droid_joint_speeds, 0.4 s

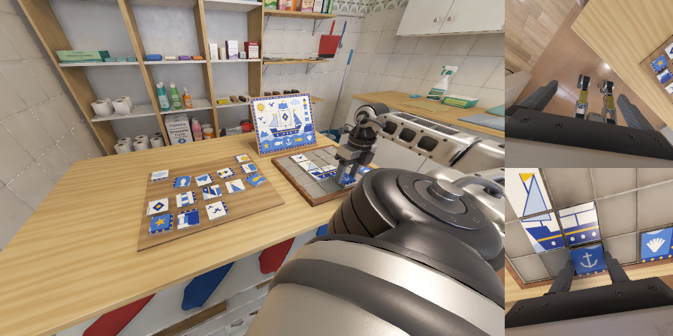R joints 99 130 -94 102 -95 94 2, 123 -614 37, 0 0 -100, -49 -87 0, 54. L joints 128 39 -99 105 -58 98 -115, 377 145 246, 0 0 -100, 0 -100 0, 110. Torso joints 383. Base. Head -52 36. Camera 94 -69 393, 50 -64 -58, -78 -62 0

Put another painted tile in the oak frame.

[0.00, 0.00, -0.04, -0.01, -0.01, -0.04, -0.01, 0.40, 0.00, 0.00, 0.00, 0.00, 0.00, 0.00, 0.00, 0.00, 0.000, 0.000, 0.000, 0.000, 0.00, 0.00]
